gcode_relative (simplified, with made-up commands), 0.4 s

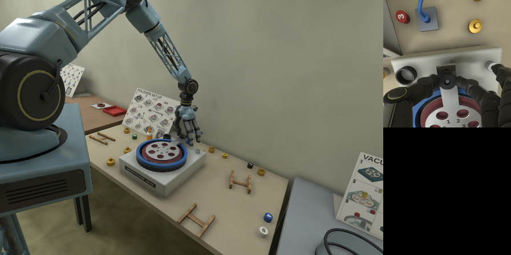R 664 358 152, 1 0 -100, 27 -96 1, 27, tips 0 -26 175, 30 95 176, 0 24 178, -30 95 176. Base. Camera 162 -456 630, 52 75 -41, 85 -51 13

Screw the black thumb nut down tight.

G91 G1 X0.4 Y0.1 Z0.2 A0.7 B-0.1 C-40.6 S12.3
M100 (thumb) 0.0 -3.0 1.3
M100 (middle) 0.0 4.2 2.1
